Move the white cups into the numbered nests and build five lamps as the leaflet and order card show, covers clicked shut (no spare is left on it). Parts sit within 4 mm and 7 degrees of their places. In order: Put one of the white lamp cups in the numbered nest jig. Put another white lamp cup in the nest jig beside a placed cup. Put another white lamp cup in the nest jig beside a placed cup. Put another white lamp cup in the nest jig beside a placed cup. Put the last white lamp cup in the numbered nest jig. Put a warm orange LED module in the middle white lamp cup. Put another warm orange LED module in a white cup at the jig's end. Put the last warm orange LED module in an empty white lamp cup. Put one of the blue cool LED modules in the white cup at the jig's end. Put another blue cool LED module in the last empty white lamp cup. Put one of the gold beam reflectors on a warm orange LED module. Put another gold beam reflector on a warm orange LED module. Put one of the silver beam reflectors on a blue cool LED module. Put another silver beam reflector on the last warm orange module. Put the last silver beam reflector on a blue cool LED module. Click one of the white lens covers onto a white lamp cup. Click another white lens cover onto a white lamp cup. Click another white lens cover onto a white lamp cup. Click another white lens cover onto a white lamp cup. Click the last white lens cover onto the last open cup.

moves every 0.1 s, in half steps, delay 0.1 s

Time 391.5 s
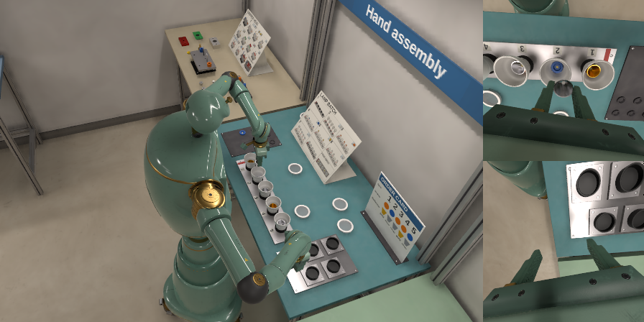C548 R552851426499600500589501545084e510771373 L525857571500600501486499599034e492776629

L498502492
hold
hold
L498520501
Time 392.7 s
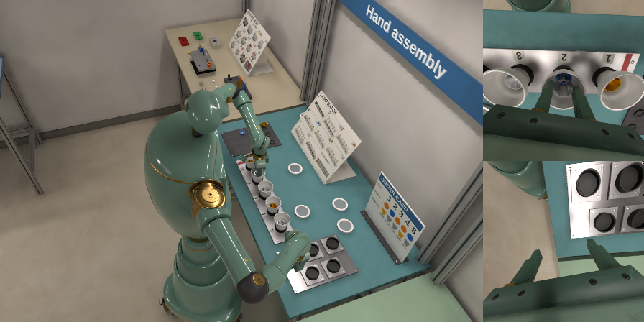C548 R552851426499600500589501545084e510771373 L524871569500600500487500599034e494784626

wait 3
L497498499
hold
hold
L500500500
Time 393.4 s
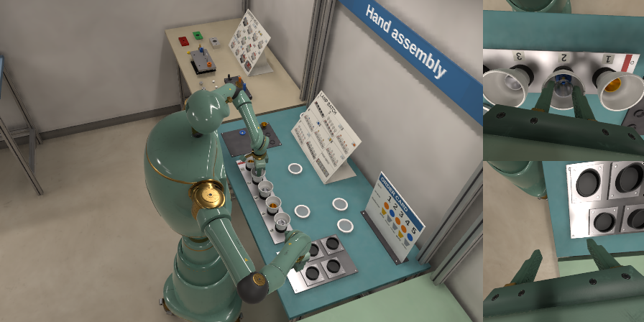C548 R552851426499600500589501545084e510771373 L524871569500600500487500599034e493784626

hold
hold
L500500500500500500514
L500500500500500500503
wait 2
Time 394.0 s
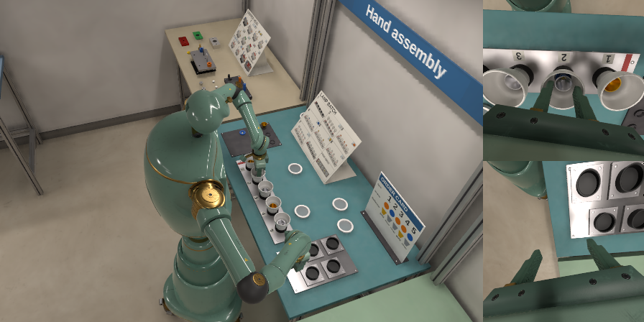C548 R552851426499600500589501545084e510771373 L524871569500600500487500599037e494784626

hold
hold
L497478499500500500495
L504460502
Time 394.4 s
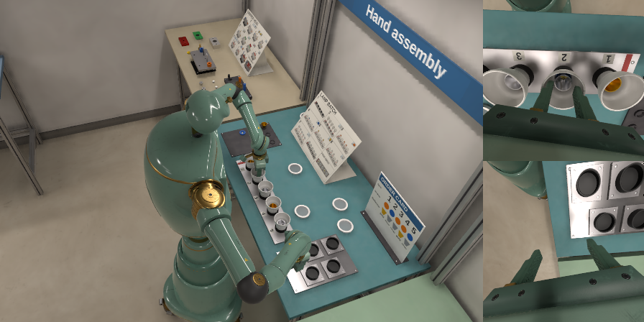C548 R552851426499600500589501545084e510771373 L524869569500600500487500599032e493783627

L534464515
L564478528
L585496537
L592510540498500501540
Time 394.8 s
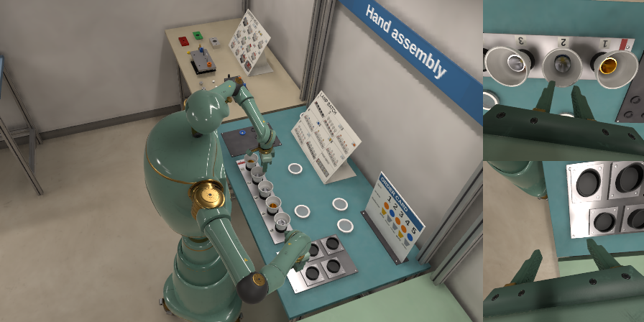C548 R552851426499600500589501545084e510771373 L536864574500600500487500599032e496780626

L594518541499500498540
L593522542501500497540
L590524541499500498520
L589530539
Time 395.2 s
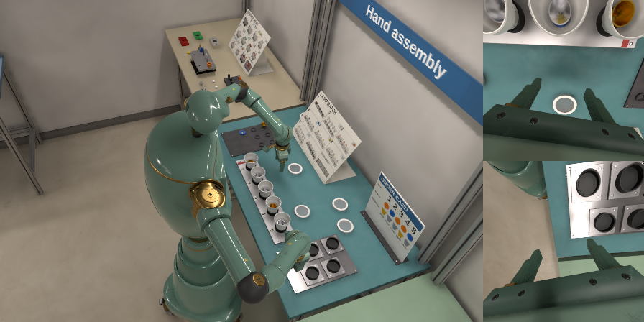C548 R552851426499600500589501545084e510771373 L557869583499600499487501599090e503783620

L585538537
L577544534502500499500
L556540526
L534532515
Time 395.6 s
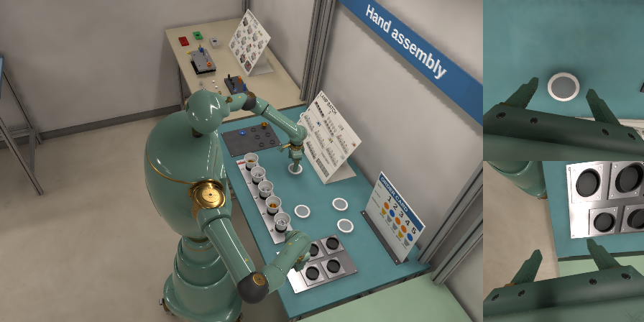C548 R552851426499600500589501545084e510771373 L573878590499600499487501599090e511790609

L516520507
hold
hold
hold
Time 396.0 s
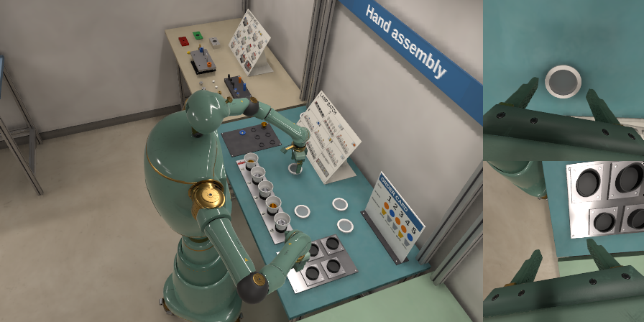C548 R552851426499600500589501545084e510771373 L575880591500600500487500599090e512792606

L500512500
L502524499
L502530499
L500526500
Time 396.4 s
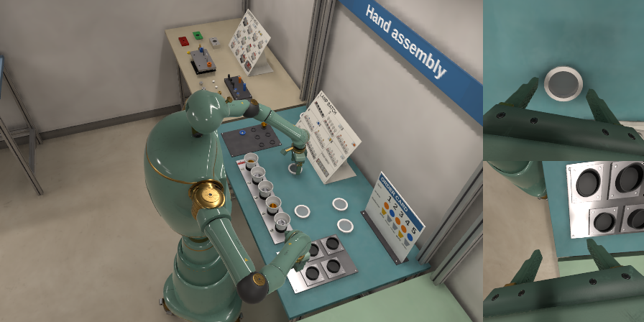C548 R552851426499600500589501545084e510771373 L576885591500600500487500599090e513795603

L497516499
hold
hold
L500498500500500500478
hold
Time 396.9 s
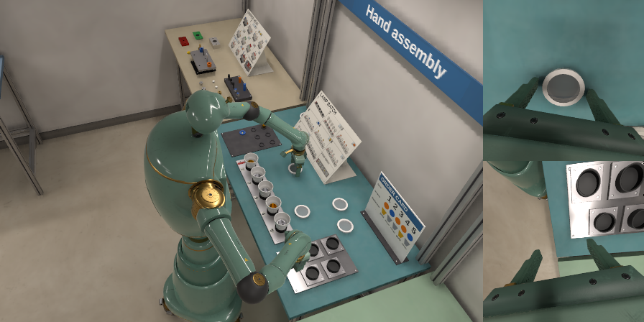C548 R552851426499600500589501545084e510771373 L575887591500600500487500599090e513796602

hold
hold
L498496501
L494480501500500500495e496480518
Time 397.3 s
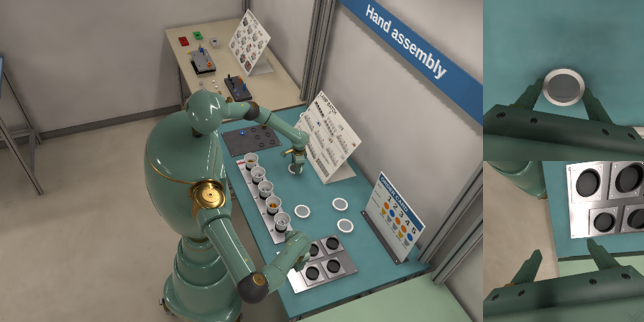C548 R552851426499600500589501545084e510771373 L575887591500600500487500599073e513796602

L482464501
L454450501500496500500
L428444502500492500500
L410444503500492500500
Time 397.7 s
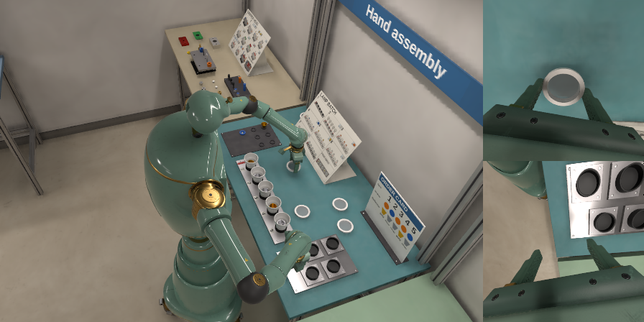C548 R552851426499600500589501545084e510771373 L569878591501600501485500599073e506787615

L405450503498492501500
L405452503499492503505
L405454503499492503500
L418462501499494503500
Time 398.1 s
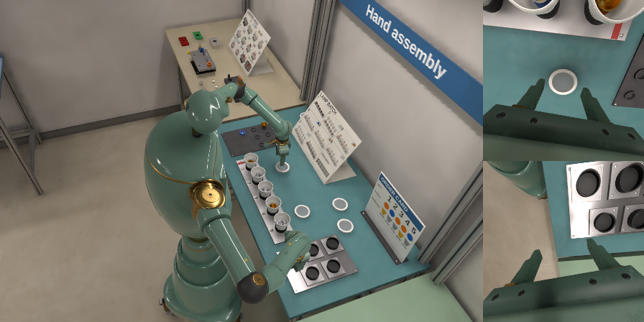C548 R552851426499600500589501545084e510771373 L549867591501600500479500598068e491779629

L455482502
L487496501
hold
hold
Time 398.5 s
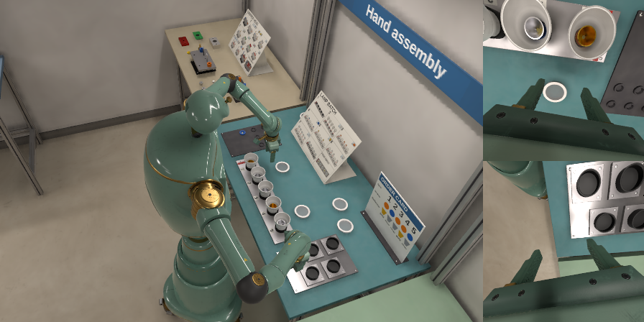C548 R552851426499600500589501545084e510771373 L540863592501600500477500597069e487778631

hold
L512506500
L527518503500500500522
L544532505
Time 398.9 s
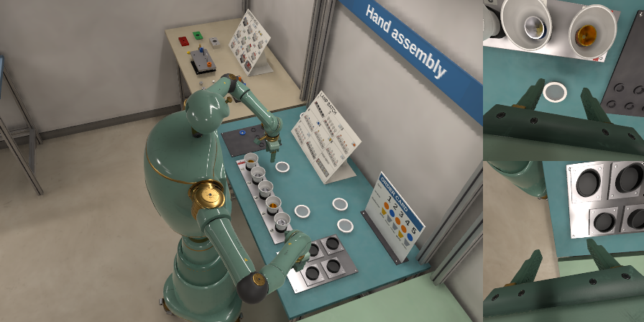C548 R551851426500600500589501545084e510771373 L542865592500600500477500597069e490779630

L556544505
L558552504
L551554505
L539544503
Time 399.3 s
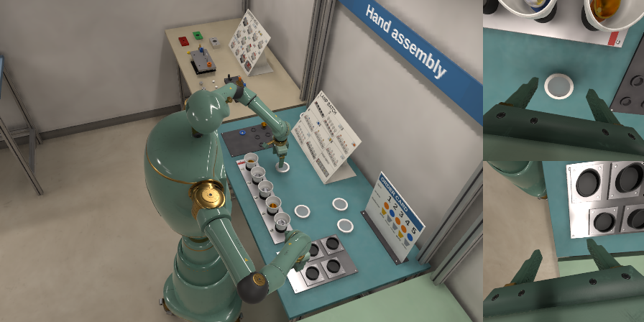C548 R552851426499600500589501545084e510771373 L554875593500600500477500597091e499786622

L524528502
L512514500
hold
hold
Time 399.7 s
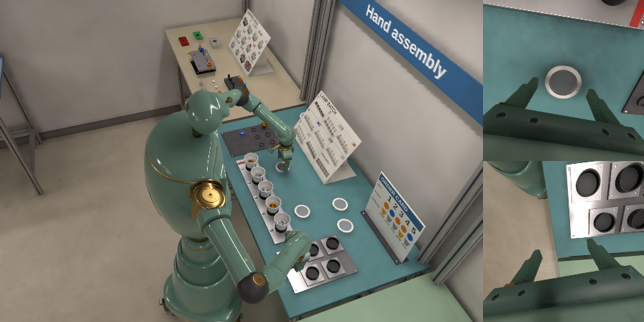C548 R552851426499600500589501545084e510771373 L558881593500600500477500597091e501789619

hold
L499512503
L499524503
L500528500
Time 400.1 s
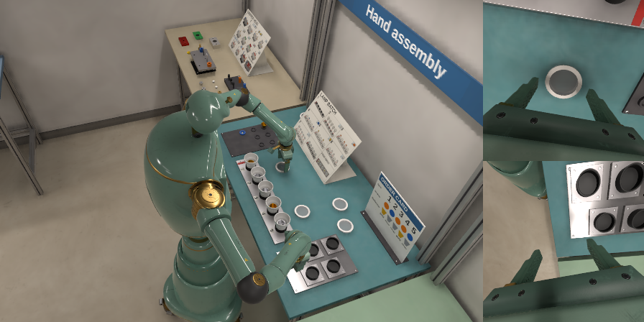C548 R552851426499600500589501545084e510771373 L558882594500600500477500597091e501790618

L502522499
L498514501
hold
hold
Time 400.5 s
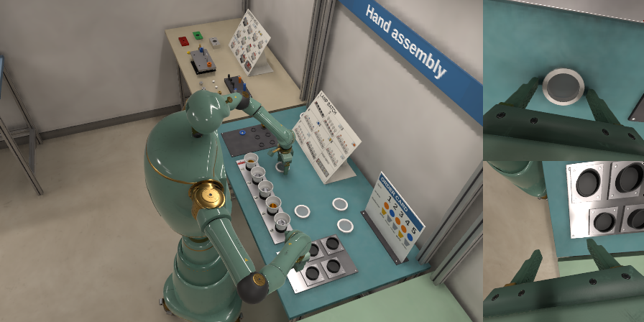C548 R552851426499600500589501545084e510771373 L558887593500600500477500597091e502792617

L500498500
L500498500500500500478
hold
hold
